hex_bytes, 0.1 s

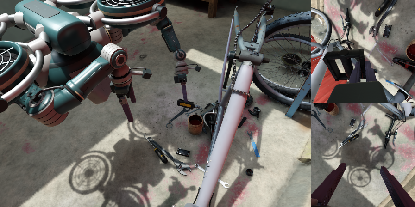R -149 529 471, 1 100 1, -4 1 -100, 80. L 67 733 673, 7 75 -66, 10 65 75, 9. Camera 1095, -9 73 68, 99 12 0

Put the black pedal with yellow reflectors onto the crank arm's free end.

80080080080080080000073C78F7328257E784DFFA
